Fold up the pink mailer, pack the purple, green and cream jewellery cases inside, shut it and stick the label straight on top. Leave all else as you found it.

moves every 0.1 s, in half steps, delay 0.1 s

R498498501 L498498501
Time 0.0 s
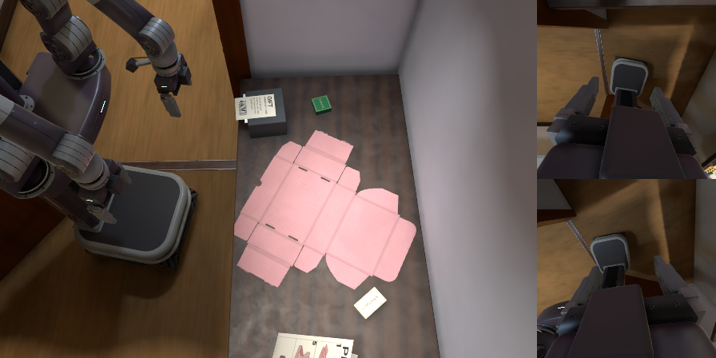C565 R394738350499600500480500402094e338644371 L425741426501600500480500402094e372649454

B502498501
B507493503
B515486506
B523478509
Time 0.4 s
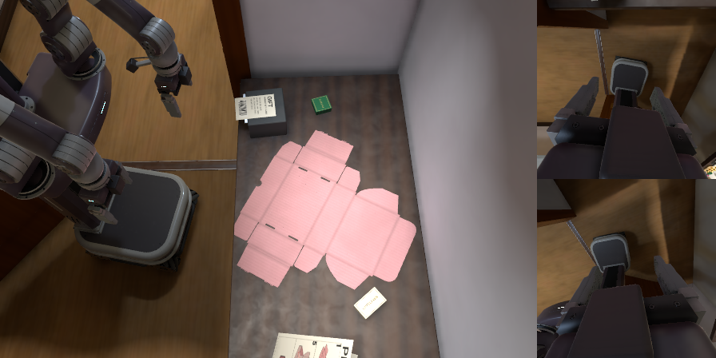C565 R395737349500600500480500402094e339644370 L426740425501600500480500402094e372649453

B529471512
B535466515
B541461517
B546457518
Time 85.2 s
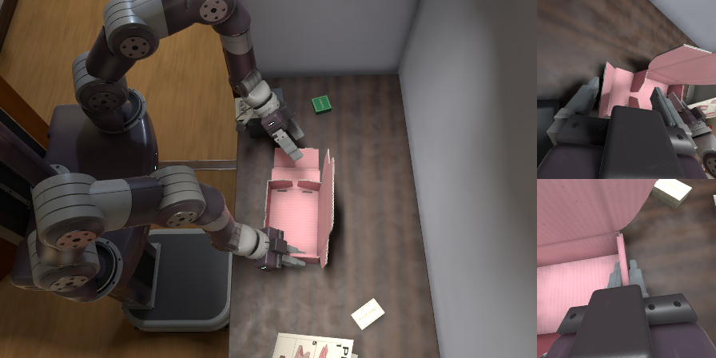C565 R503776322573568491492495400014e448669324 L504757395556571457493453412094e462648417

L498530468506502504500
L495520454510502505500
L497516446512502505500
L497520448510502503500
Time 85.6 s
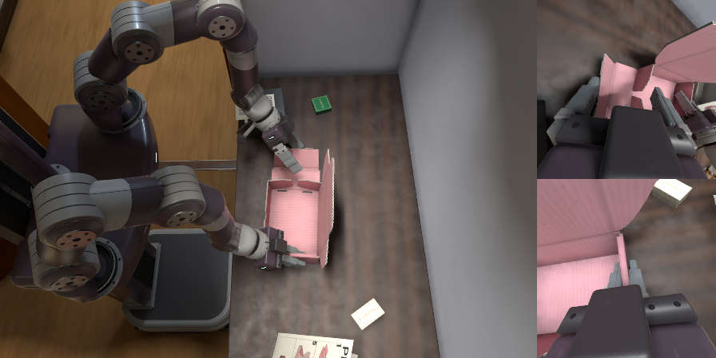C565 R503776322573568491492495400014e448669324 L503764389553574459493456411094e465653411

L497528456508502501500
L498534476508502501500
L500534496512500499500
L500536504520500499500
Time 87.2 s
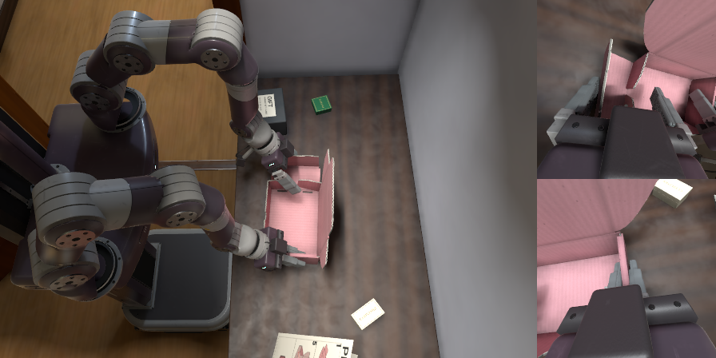C565 R503776322573568491492495400014e448669323 L502768379552580471493470405094e466653396

L502456476446500503500
L502462476446500503500
R502518496491502489500 L502470476450500503500
L502480476456502501500
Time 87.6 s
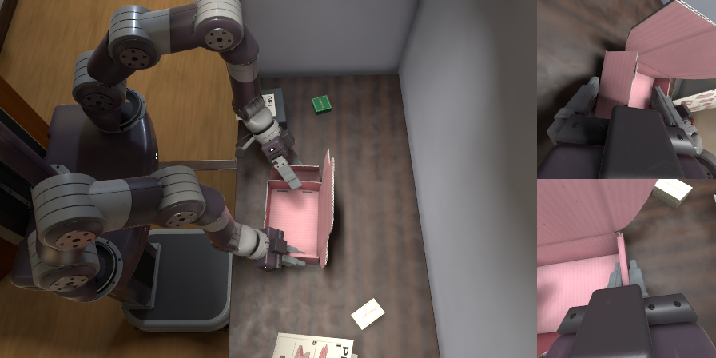C565 R503776322573568491492496400014e448669323 L502759374550567445495438421094e466652406

L505488478462502500500
L503496488476500502500
L502498496490500501500
hold
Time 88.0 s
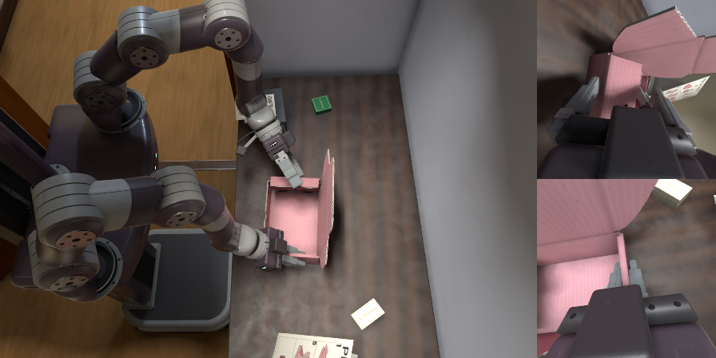C565 R503776322573568491492495400014e448669323 L503756371549552429496421439094e468658410

L502500498
L502502500498500500491
L504508504496498498500
L506516506496498498478
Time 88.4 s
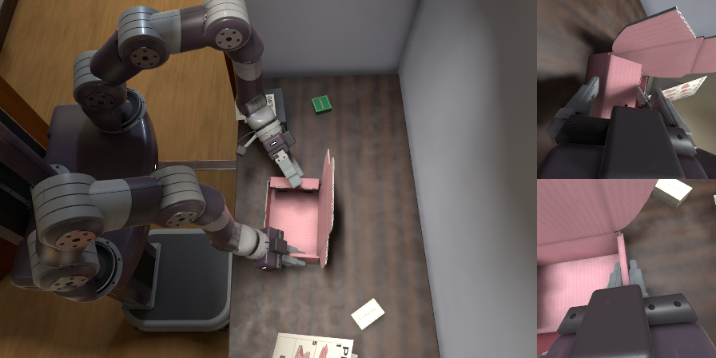C565 R503776322573568491492495400014e448669324 L502756371549551429495420440089e468659411

L506522508502496498500
R502518498 L504524504510496495491
L506524496534494492500
L507526490557494488495
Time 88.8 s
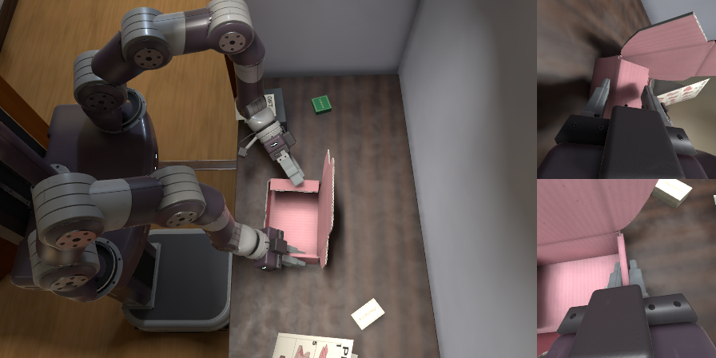C565 R503776322573568491492495400014e448669323 L503760372552550431495421439058e469663412

L505530490565494488500
L506534494561494490494
L506534498548496493500
L508534499534498494492
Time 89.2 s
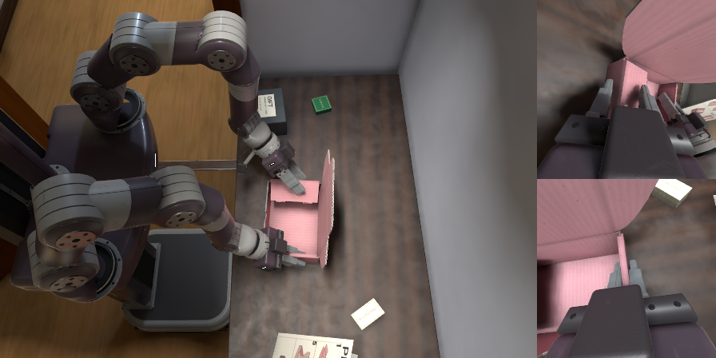C565 R503776322573568491492495400014e448669324 L505767370560570461492456410047e467658392

L506530506526498496500
L506530506524500498490
L507522510530500498500
L506520508536500496490
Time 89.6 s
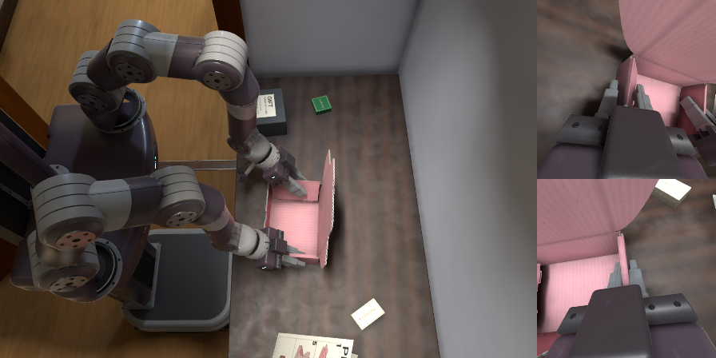C565 R503776322573568491492495400014e448669324 L506772372563573474492473404030e467660387

L507512514543498487492
L511508515545498481500
L509508513531498486500
L507510510
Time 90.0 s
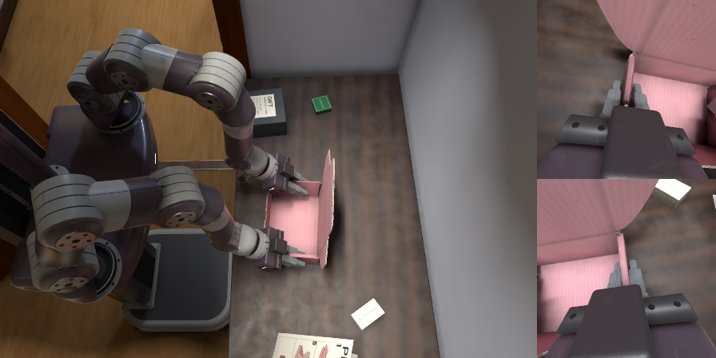C565 R503776322573568491492495400014e448669324 L507774373569572494491501400023e465664377

hold
L505508508502498500477
L504508506
hold
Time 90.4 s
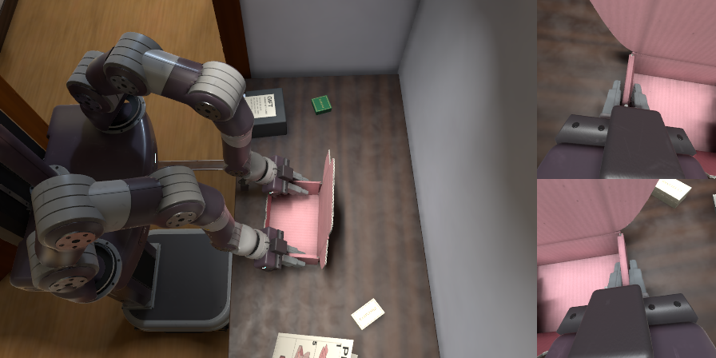C565 R503776322573568491492495400014e448669324 L507775373571571499492507401018e465665374

hold
hold
hold
L504508504
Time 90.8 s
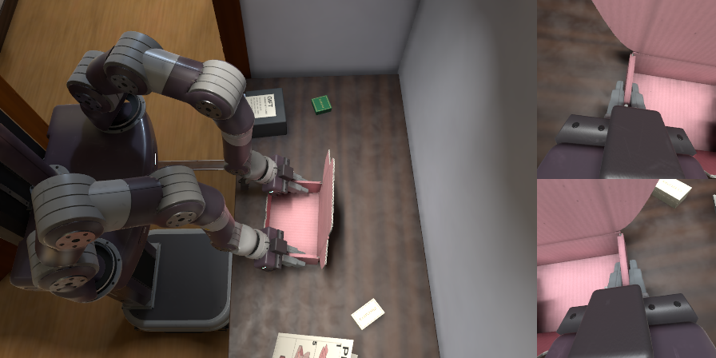C565 R503776322573568491492495400014e449669324 L507775374570571498491506401013e465665375

L504510504
L504514504
L504516504504498498500
L504518504
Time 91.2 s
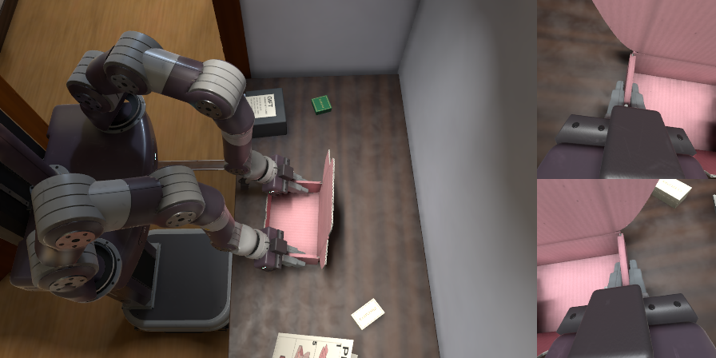C565 R503776322573568491492495400014e449669324 L507775374570571497491505401013e465665375

L504520506
hold
hold
L502520502502500494508
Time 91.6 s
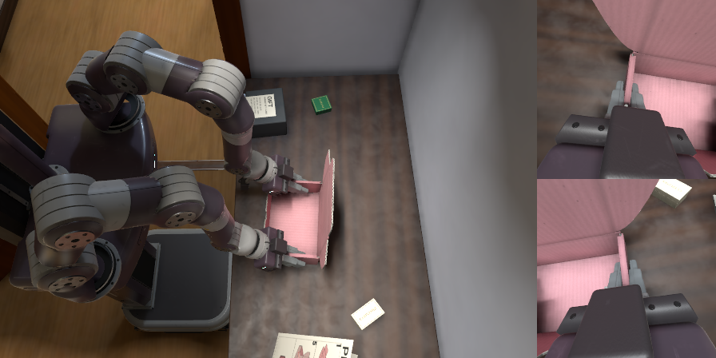C565 R503776322573568491492495400014e449669324 L507775374570571497491505401013e465665376

L500520500499500490500
L500520500499500486500
L500520500499502484508
L500518500501502482500
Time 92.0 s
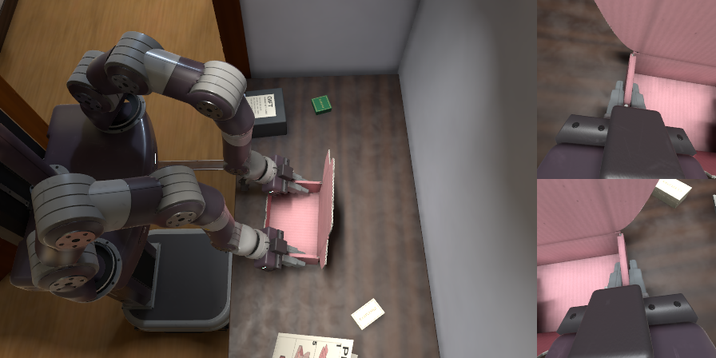C565 R503776322573568491492495400014e449669324 L507775374572569497491504400014e465666375

L500518500501500482500
L500518500501500480500
R502518498 L500518500499500480500
hold
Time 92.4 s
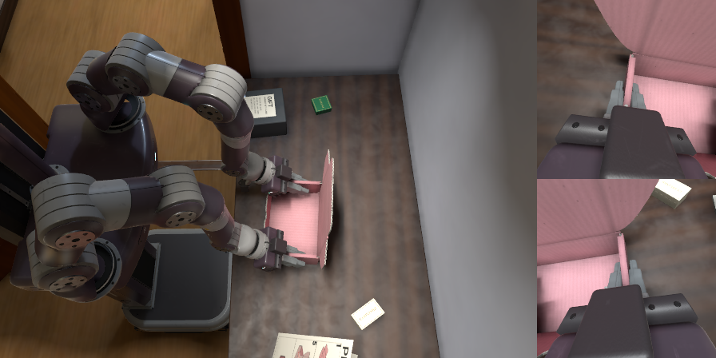C565 R503776322573567491492495400014e449669324 L508775373575566496491504400014e465668375

L500520502501500484500
hold
hold
R506518496492502499510 L500520504504500502510
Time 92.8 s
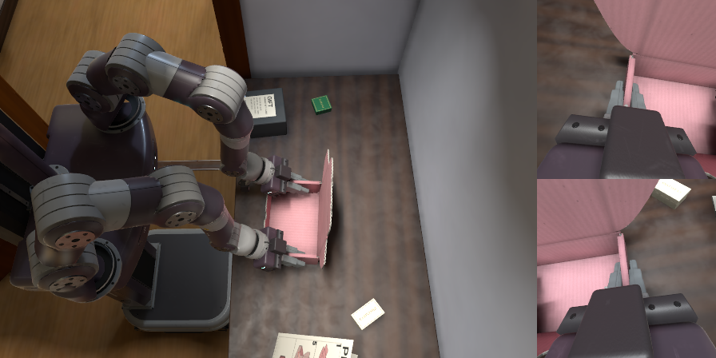C565 R503776322574567491492495400014e448669324 L508774373576565496491504400014e465669375

R510514493492502505500 L498518506507498514500
R510504495492502503500 L500506504505498510500
R510488497 L504488502
R498464498 L500466502
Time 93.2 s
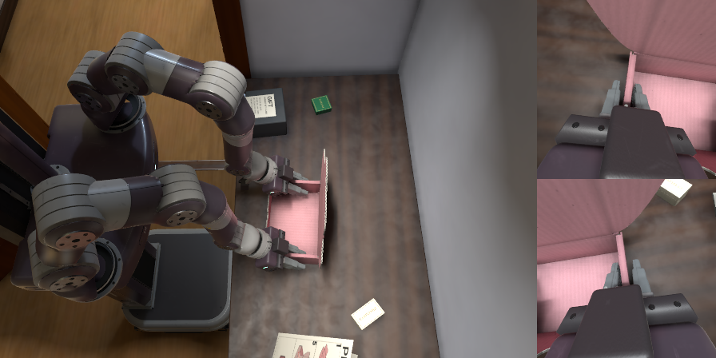C565 R503776322570571489492493401024e449668324 L507776374569573499491507401024e465665375

R488442501500500494500 L488446501
R478432503508502501500 L480432499496500500500
R476436506517502511495 L478434499493498510494
R483458509527500522500 L484454497487498521500
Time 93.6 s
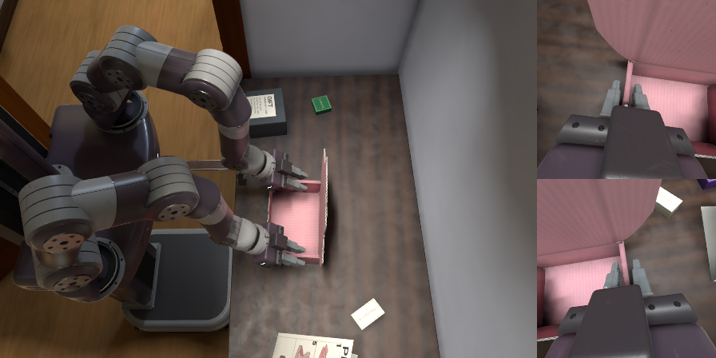C565 R502767322570570490491494401024e445658323 L506766374570572498491506401024e462656376

R489482511534496532500 L490478493482500531500
R491492509534496538495 L492492493480500537495
R488494503519502545500 L488494497491500545500
R482494499501504550495 L484494501503498550496
